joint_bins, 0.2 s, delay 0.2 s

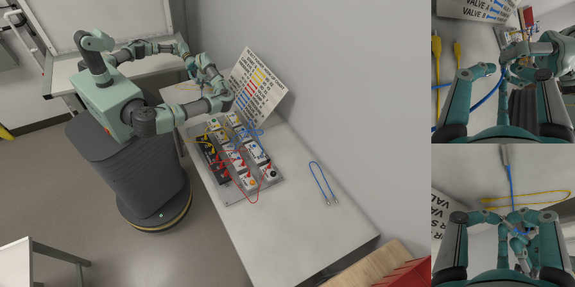R joints 79 18 -81 90 -136 90 130, 578 15 83, 26 27 -92, -13 96 25, 12, tips 0 -14 130, 15 7 131, -10 5 130. L joints 73 28 -87 54 -48 84 -114, 578 50 101, -18 -94 -30, 9 -32 94, 29, tips 0 23 147, 20 -11 146, -19 -11 147. Torso joints 332. Base. Camera -183 -822 1044, 41 40 -82, 70 -71 0

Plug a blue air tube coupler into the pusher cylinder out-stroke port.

128 128 128 128 128 128 128 0 128 128 128 128 128 128 128 128 128 128 128 128 128 128 128 128 53 128 128 128 128 128 128 128 128 128 128 128 128 128
